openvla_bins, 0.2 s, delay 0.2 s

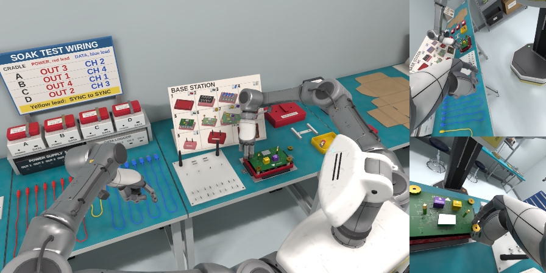R 186 71 1376, 3 76 65, -18 64 -75, 16, tips 16 32 134, 26 64 135, 7 64 135, -11 44 67. L -215 203 954, -11 81 58, -80 28 -53, 0, tips 27 -85 102, 31 -119 131, 6 -44 70, -11 -41 63. Base. Camera 998, -1 -76 -65

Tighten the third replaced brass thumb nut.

128 128 128 129 191 181 1 128 129 128 128 128 128 128 127 128 128 129 126 128 128 128 128 128 128 0 128 128 128 128 128 128 128 128 128 128 128 128 128 128 128
